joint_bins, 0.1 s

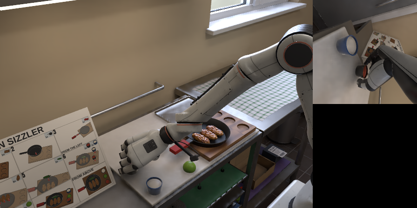R joints -18 21 122 -58 -30 -4, 632 265 46, 65 -1 -76, 2 100 0, 40, tips 21 24 176, 21 110 178, 9 61 105, -14 57 94, -30 56 85. Torso joints 529. Base. Camera -54 759 798, 64 -58 -50, -67 -75 0

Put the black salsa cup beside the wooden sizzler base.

128 128 128 128 128 128 48 128 133 128 128 124 128 128 128 128 128 128 128 128 128 128 128 128 128 128
